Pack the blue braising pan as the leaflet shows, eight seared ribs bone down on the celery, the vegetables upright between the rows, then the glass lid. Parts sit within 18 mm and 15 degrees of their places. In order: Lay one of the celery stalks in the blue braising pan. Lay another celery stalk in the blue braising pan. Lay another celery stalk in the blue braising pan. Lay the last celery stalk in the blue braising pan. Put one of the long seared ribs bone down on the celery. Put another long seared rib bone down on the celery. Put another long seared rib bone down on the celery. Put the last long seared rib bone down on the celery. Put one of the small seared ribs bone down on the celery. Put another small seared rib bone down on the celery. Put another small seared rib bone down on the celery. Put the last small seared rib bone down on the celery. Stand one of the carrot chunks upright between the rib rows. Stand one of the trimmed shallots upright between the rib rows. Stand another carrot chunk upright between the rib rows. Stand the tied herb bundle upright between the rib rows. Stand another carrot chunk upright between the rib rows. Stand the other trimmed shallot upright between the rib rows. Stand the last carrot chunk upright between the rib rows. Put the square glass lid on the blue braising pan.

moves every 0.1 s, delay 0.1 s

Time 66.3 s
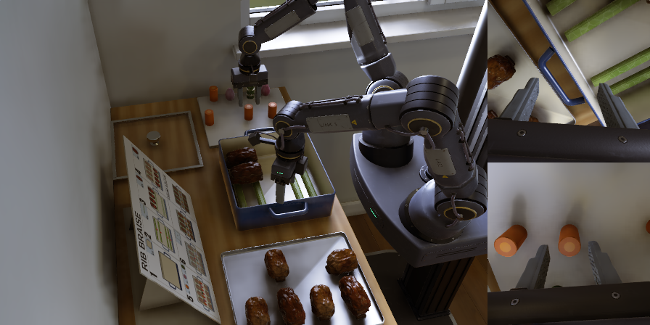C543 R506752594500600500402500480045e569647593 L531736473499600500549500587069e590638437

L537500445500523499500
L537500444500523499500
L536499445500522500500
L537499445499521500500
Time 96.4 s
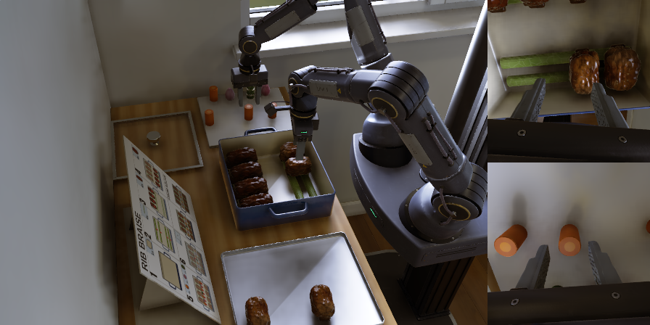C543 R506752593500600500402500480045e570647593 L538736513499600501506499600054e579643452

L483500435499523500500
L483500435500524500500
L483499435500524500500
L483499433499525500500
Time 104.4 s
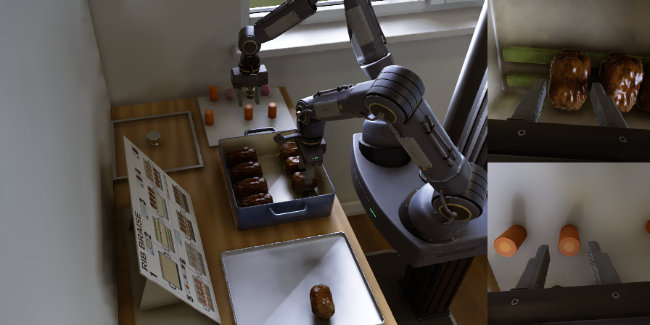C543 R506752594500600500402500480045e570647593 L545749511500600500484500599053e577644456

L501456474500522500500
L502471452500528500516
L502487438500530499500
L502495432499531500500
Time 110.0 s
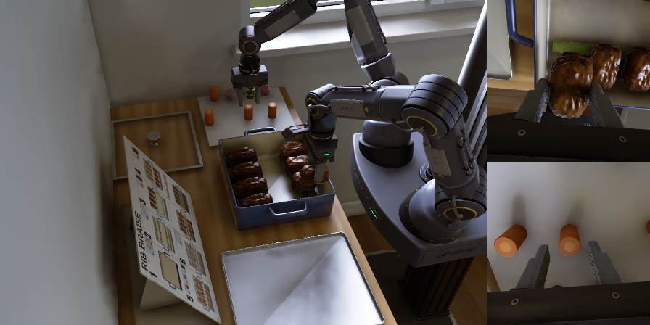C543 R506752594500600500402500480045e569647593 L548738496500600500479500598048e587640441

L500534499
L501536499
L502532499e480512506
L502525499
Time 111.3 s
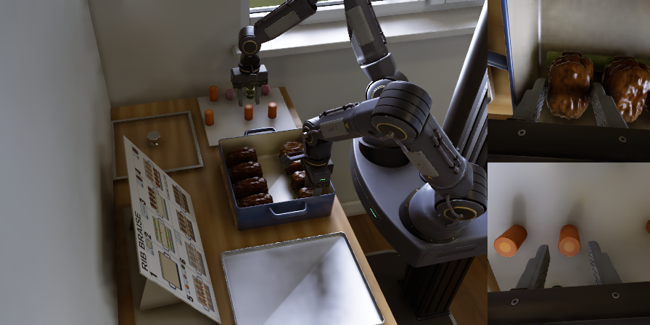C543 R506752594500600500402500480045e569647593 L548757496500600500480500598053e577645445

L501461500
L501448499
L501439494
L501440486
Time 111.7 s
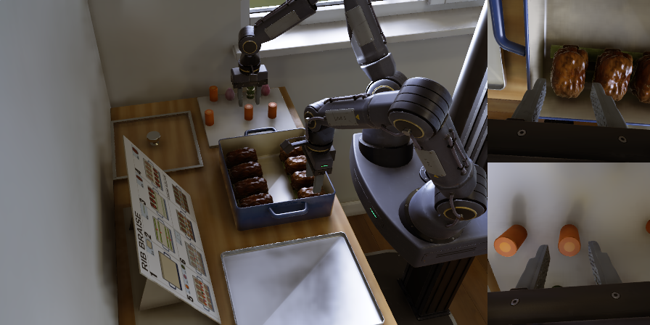C543 R506752594500600500402500480045e569647593 L548740495500600500480500598052e588639440

L501457465
L500479445
L500493434
L501498430
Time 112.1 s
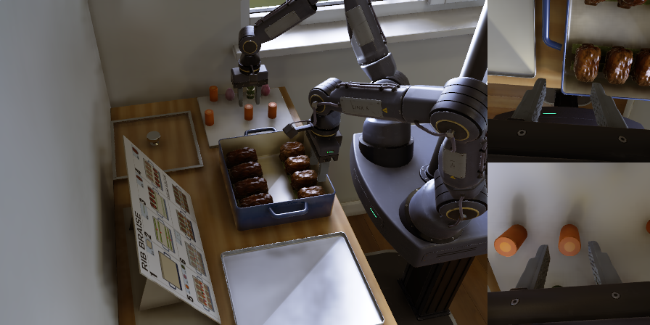C543 R506752593500600500402500480045e569647593 L548725479500600500480500598052e604636430

L501500431
L501500433
L500500435
L500500441
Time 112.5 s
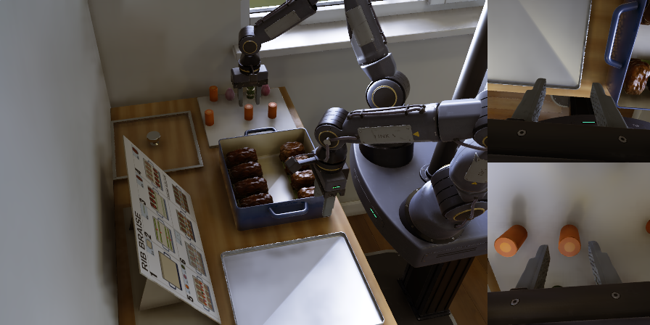C543 R506752593500600500402500480045e569647593 L547725450500600500480500598052e616635425

L500500456
L501499471
L501499486
hold
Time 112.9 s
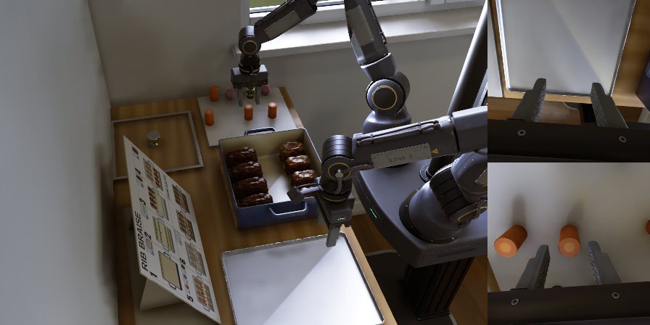C543 R506752593500600500402500480045e569647593 L547724433500600500480500598052e619635424

L501500499
hold
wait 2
R501509501
R500518501
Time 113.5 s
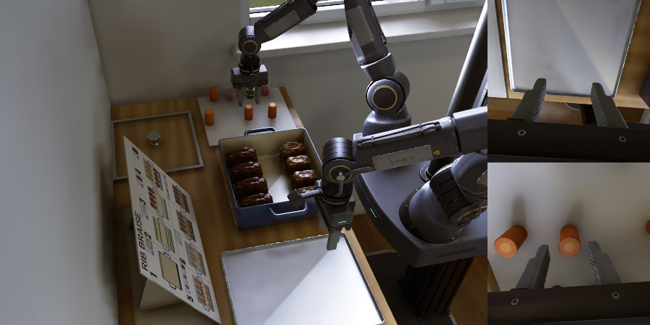C543 R506752593500600500402500480045e569647594 L547725433500600500480500598052e618635424

R500523501
R501520501500500500478
R502512500
hold
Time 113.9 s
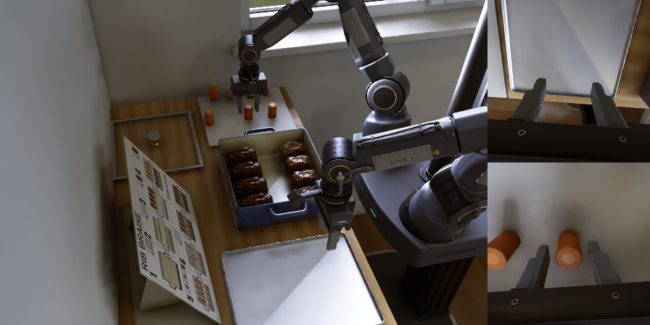C543 R506761594500600500402500480037e565650595 L547725433500600500480500598052e618635424

hold
hold
hold
R501498500
R501490500
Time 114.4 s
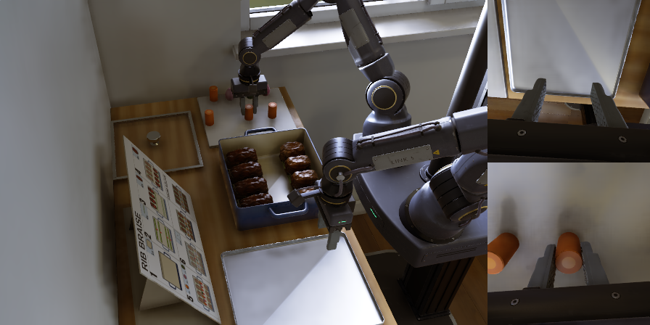C543 R506761594500600500402500480028e565650595 L547725433500600500480500598052e619635424

R500478500
R500461499
R502449497
R504443487
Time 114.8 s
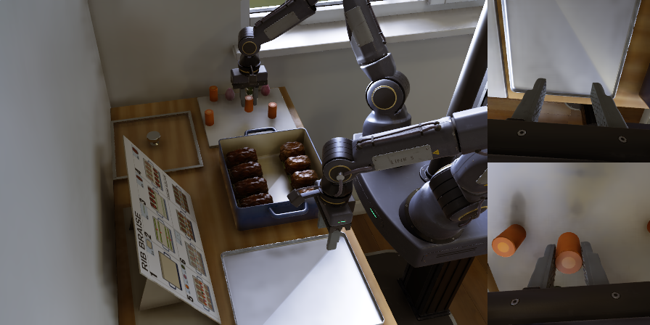C543 R506743593500600500402500480028e572645593 L547725433500600500480500598052e618635424

R507448474
R511469457
R515488442
R517499435
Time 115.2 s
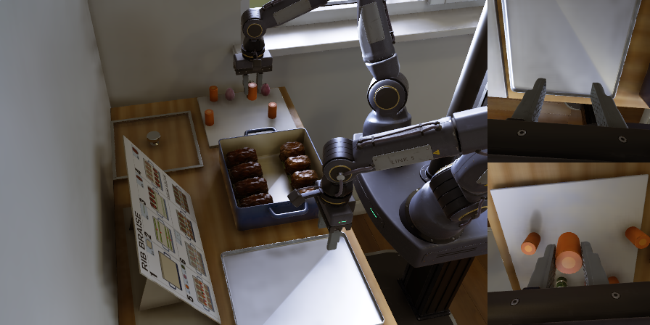C543 R510732576500600500402500480028e579639587 L547725433500600500480500598052e618635424

R517500435
R517499435
R517499434
R517500435e484503490
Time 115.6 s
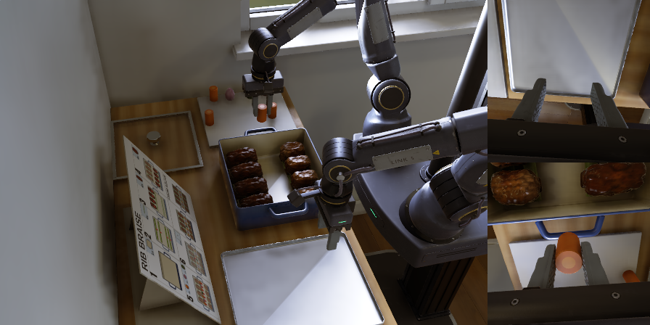C543 R516732548500600500402500480028e577638583 L547725433500600500480500598052e618635424

R517500435
R517499436
R517499436
R517499434
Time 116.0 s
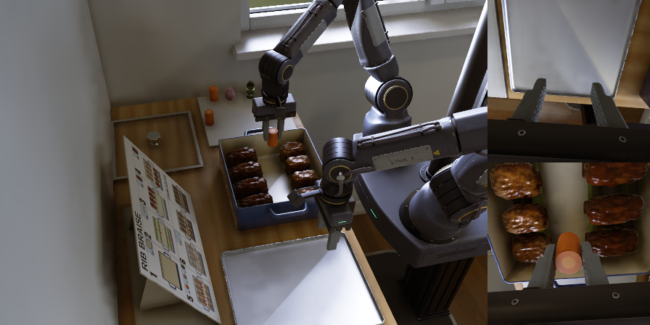C543 R523733520500600500402500480028e568640575 L547725433500600500480500598052e619635424

R516500436
R516504439
R515508445
R511509461
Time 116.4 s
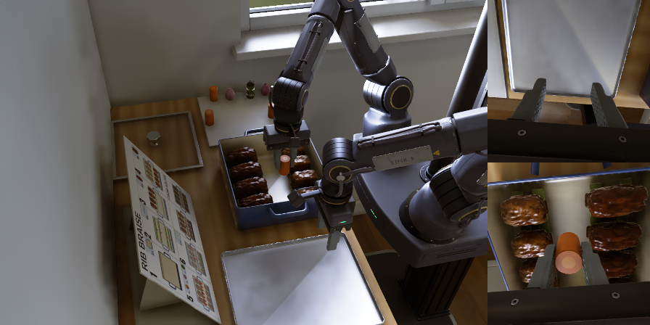C543 R529734494500600501402500480028e558643559 L547725433500600500480500598052e619635424

R507507474
R503504488
hold
R501499501
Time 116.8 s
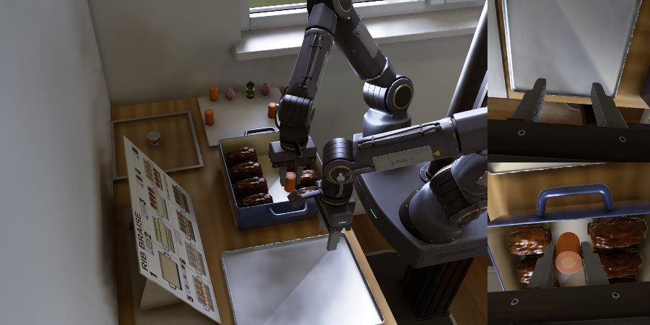C543 R531737487500600500402500480028e555645554 L547725433500600500480500598052e619635424

hold
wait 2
R500500502
hold
R501499502
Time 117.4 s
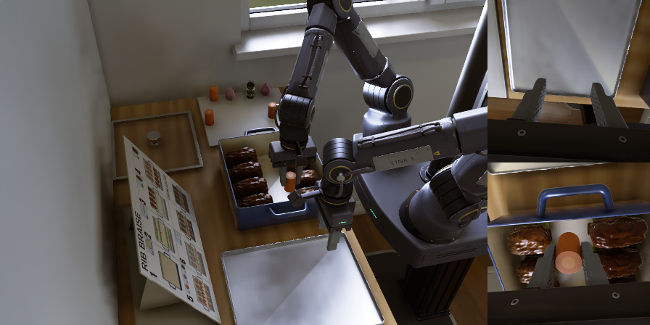C543 R531737487500600500402500480028e555645554 L547725433500600500480500598052e619635424

hold
hold
hold
R501509501
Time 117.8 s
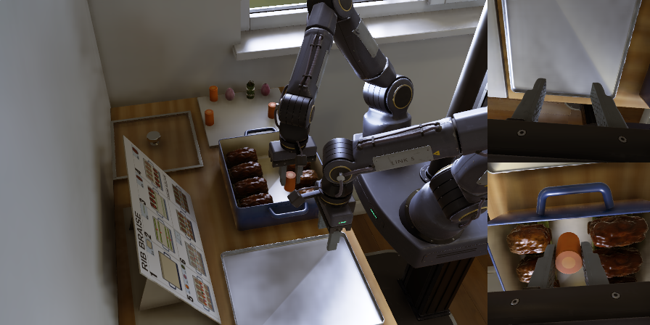C543 R531737488500600500402500480028e556644554 L547725433500600500480500598052e619635424

R501519500
R500531500
R500538501
R501540501
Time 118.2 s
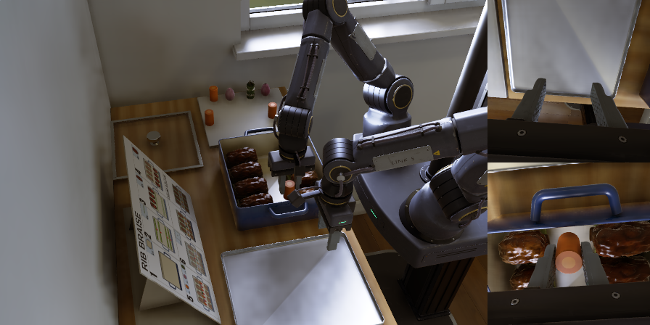C543 R531751488500600500402500480028e551648551 L547725433500600500480500598052e619635424

R501539501
R501530501
R501519501500500500510
R501509500500500500506
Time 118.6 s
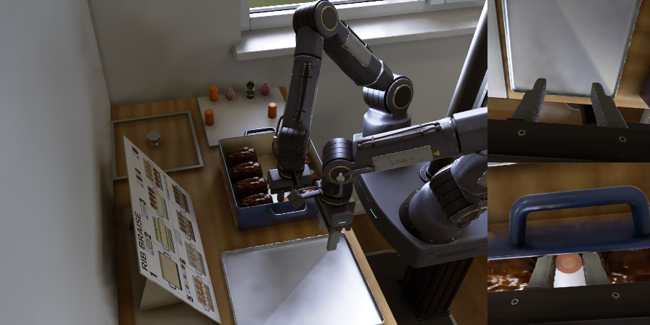C543 R531762488500600500402500480028e546653546 L547725433500600500480500598052e619635424

hold
hold
R501499501
hold
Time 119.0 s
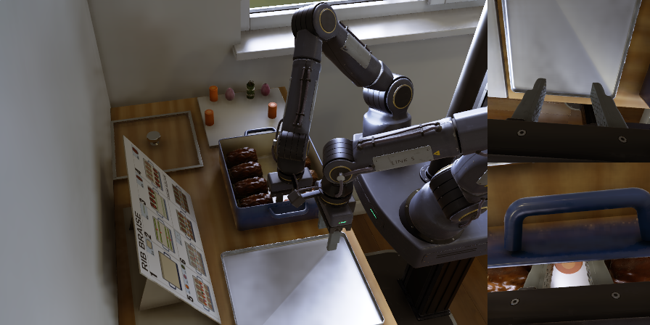C543 R531763488500600500402500480034e546654545 L547725433500600500480500598052e619635424

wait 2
R501490501
R500478501500501501500
R500461501500505501500
R500449502500512500500e518482519
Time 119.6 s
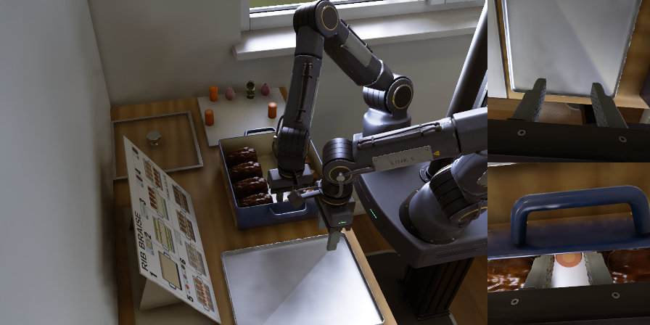C543 R531754488499600500402500483034e550649548 L547725433500600500480500598052e619635424

R497447514500522499500
R492455529500530499507
R487473546500534500500
R483491558500536500500
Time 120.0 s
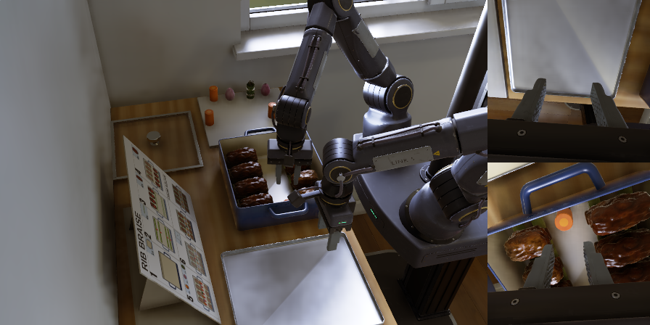C543 R528737495500600500401500515035e560641560 L547725433500600500480500598052e619635424

R480499564500538500500
R481500564500539500500
R483499560500539500500
R483499559501539500500
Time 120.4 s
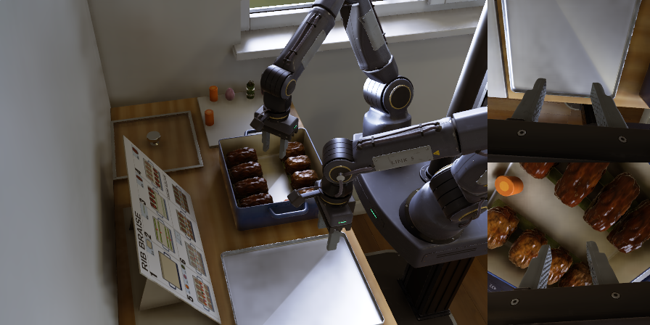C543 R520736522500600500425500567041e570638572 L547725433500600500480500598052e619635424

R483500556501539500500
R483500555500539500500
R483499556500539500500
R483499557500539500500
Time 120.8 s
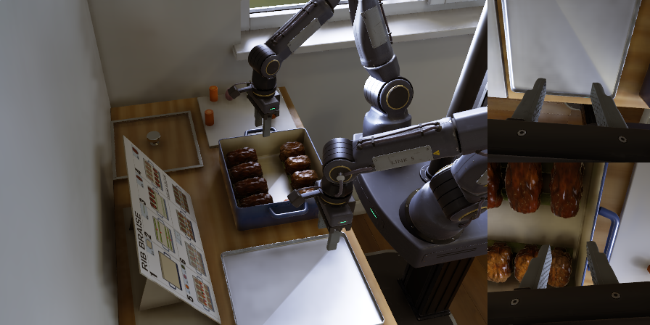C543 R513736546500600500475501597041e574637577 L547725433500600500480500598052e619635424

R484500556501539500500
R483500556501539500500
R482499558500539500500
R483499558500538500500
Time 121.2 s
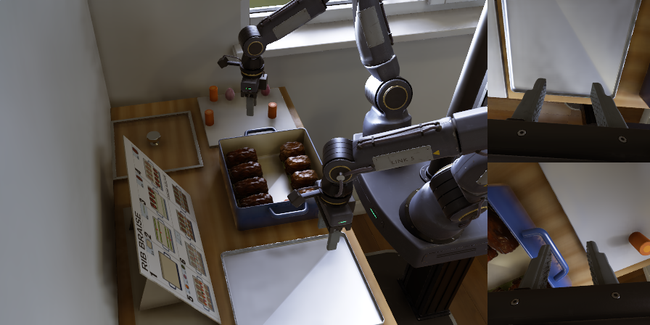C543 R505736570500600500532500595041e573639580 L547725433500600500480500598052e619635424

R482499562501539500500
R481500563501538500500
R481502562500536500500
R482506561500533501500
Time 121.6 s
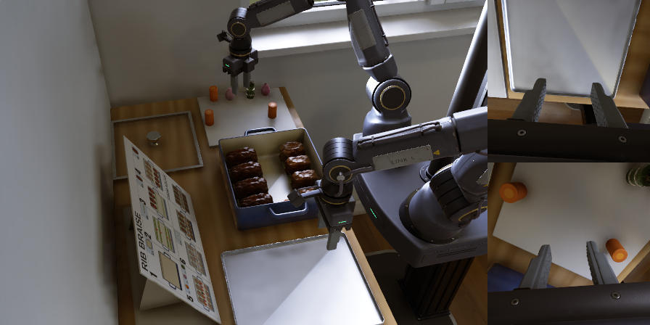C543 R497736597501600500579499562041e565644583 L547725433500600500480500598052e619635424

R485517554501529501500
R488527545501524500500
R491528531501517500500
R495521518501509501500
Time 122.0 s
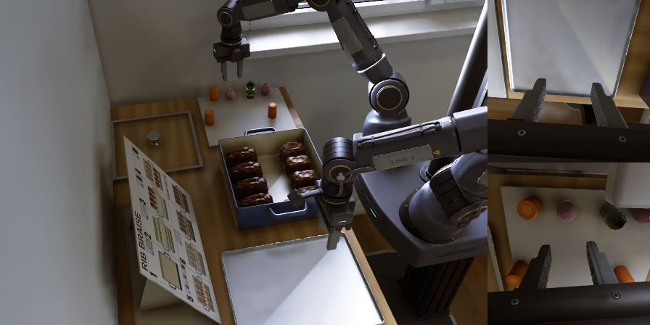C543 R491744619501600500597499525041e554655588 L547725433500600500480500598052e619635424

R498510507500503501500
R500502502500501501500
hold
R501499498
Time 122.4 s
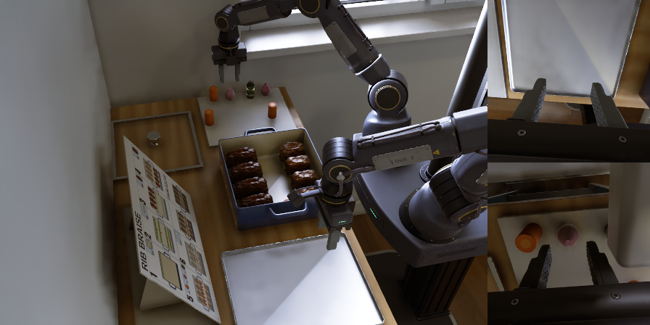C543 R490749622500600500598500520041e553656589 L547725433500600500480500598052e619635424

R501501498
R501507498
R501514498
R501525498
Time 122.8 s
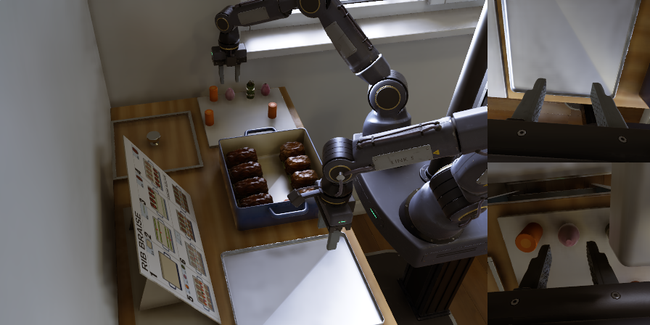C543 R490751622500600500598500520041e552657589 L547725433500600500480500598052e619635424

R501531498
R501527498
R502519499500500500487
R502509500
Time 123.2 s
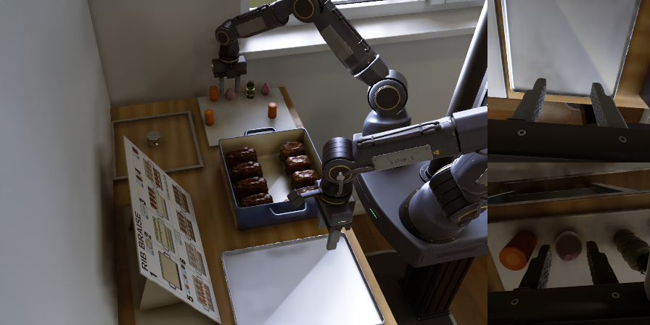C543 R490763621500600500598500520041e548662590 L547725433500600500480500598052e619635424

R501502500
hold
R501497500
R501490500500500500495
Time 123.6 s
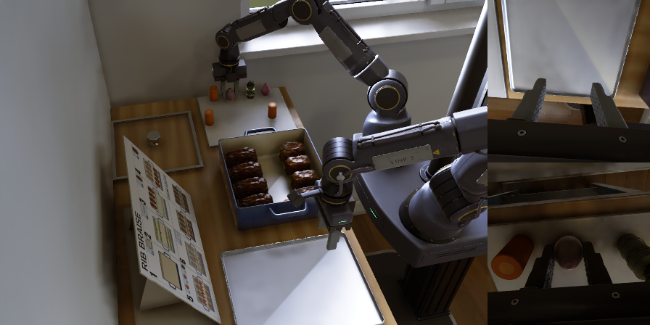C543 R490764621500600500598500520032e548662590 L547725433500600500480500598052e619635424

R501479499
R501463499e513485498
R502451498e516481497
R504445491e519478492
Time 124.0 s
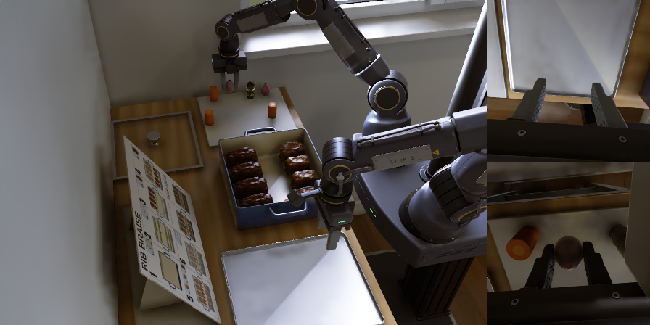C543 R490750621500600500598500520032e553656589 L547725433500600500480500598052e619635424

R507448481e521476488
R513466463e523475485
R518486447
R520497439
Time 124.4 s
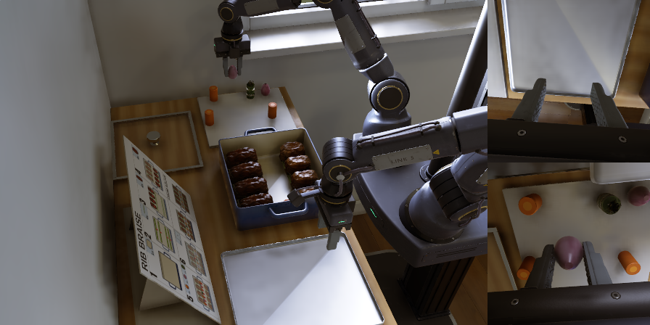C543 R494735606500600500598500520032e563645583 L547725433500600500480500598052e618635424

R521499438500500500500
R521499439
R520499439
R521499438
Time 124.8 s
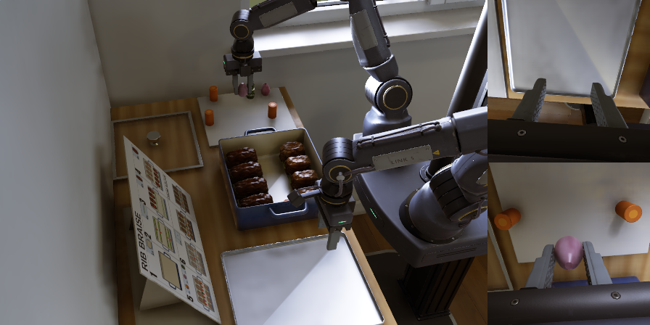C543 R504735577500600500598500520032e571638577 L547725433500600500480500598052e618635424

R521500439
R521499440
R521499439
R520499439
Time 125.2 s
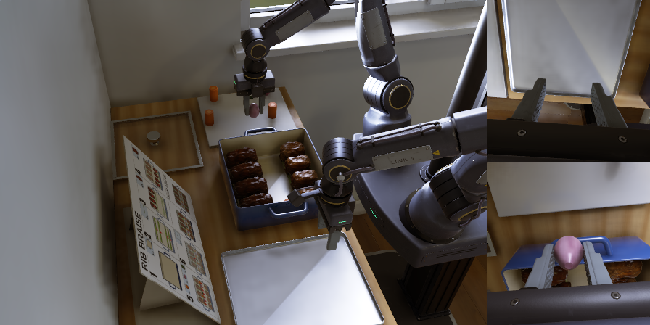C543 R511735554500600501598500520032e576635572 L547725433500600500480500598052e618635424

R520500439
R521500438
R521499439
R521499440
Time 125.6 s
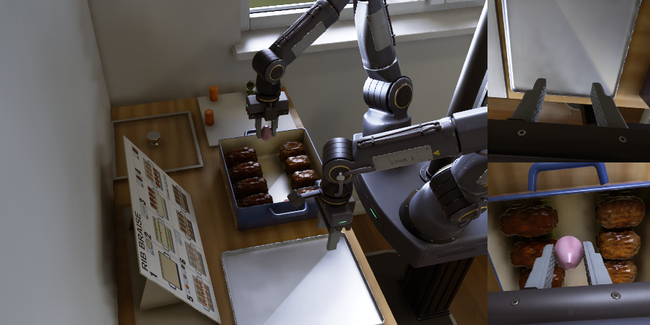C543 R519735527500600501598500520032e574635564 L547725433500600500480500598052e618635424

R521501440
R519505444
R517508449
R512508464
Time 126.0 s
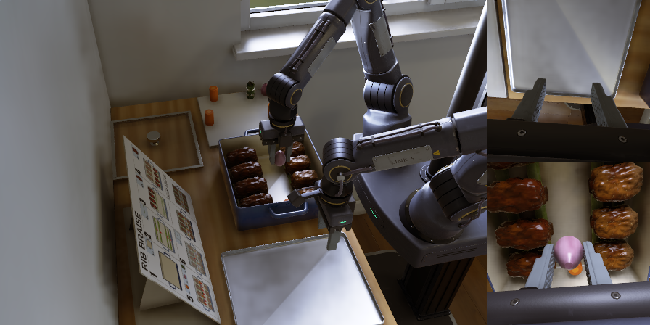C543 R528738501500600501598500520032e571635551 L547725432500600500480500598052e618635424

R509506477
R505503489
R502501497
hold
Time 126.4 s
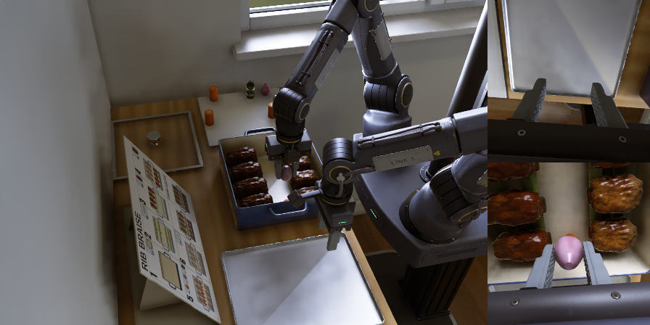C543 R529739496500600500598500520032e570636547 L547725433500600500480500598052e619635424

hold
R501508501e493503499
R501519500e489506495
R500531501
R500538501
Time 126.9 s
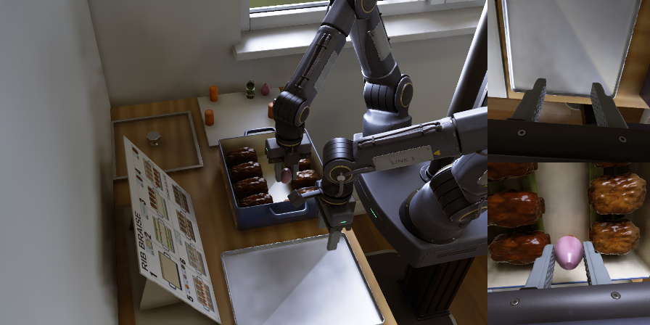C543 R529745496500600500598500520032e566639545 L547725433500600500480500598052e618635424

R501541501
R501538500
R501530501
R501519501500500500510
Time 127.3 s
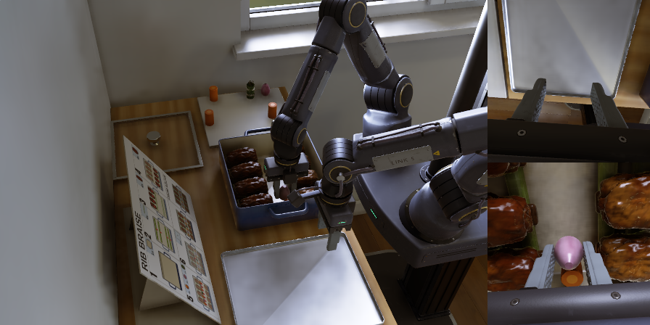C543 R529762496500600500598499520032e559644537 L547725433500600500480500598052e619635424

R501509501499500500505
hold
hold
hold
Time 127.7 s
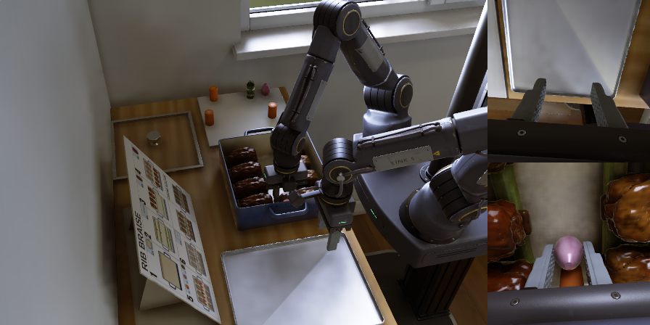C543 R529766496501600500598500520032e558645536 L547725433500600500480500598052e619635424

hold
hold
hold
R500498501
R500490501
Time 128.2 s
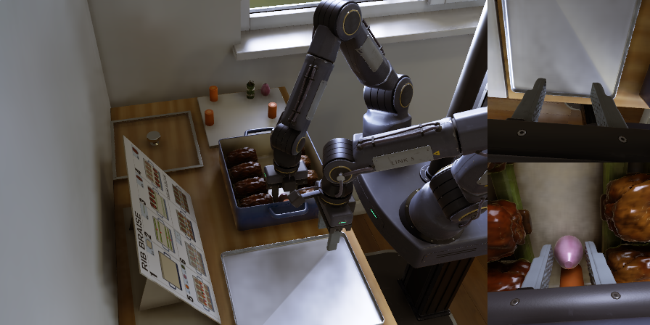C543 R529765496501600500598500520037e558645536 L547725433500600500480500598052e619635424

R501479500
R501463500
R501450502
R500442510
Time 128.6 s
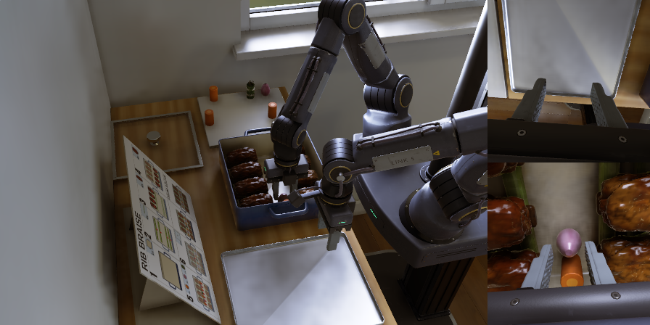C543 R529754496500600500598500520037e565640543 L547725432500600500480500598052e619635424

R500446522501500500508
R499466541
R498486558
R498498568
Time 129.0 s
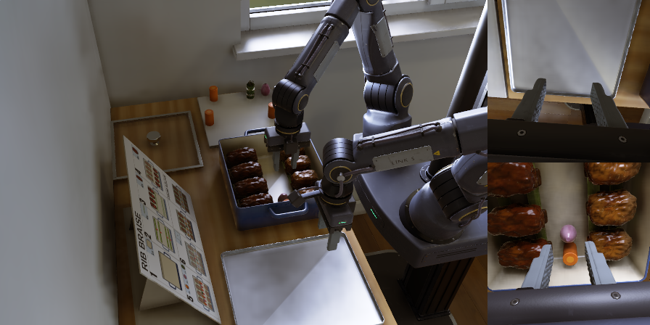C543 R528736512500600500598500520045e575634559 L547725432500600500480500598052e618635424

R499500568
R499500569
R498500567
R498500567
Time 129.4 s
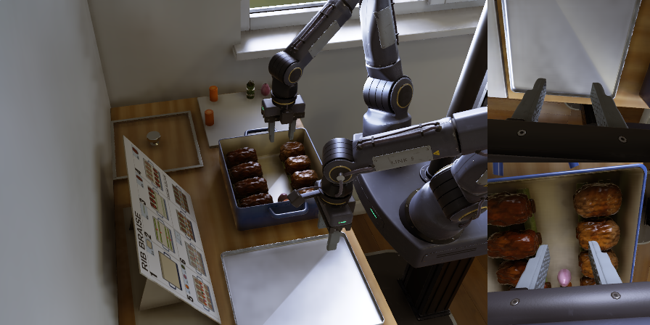C543 R528736537500600500598500520045e584633573 L547725433500600500480500598052e618635424

R498500567
R498500567
R498500567
R499504566
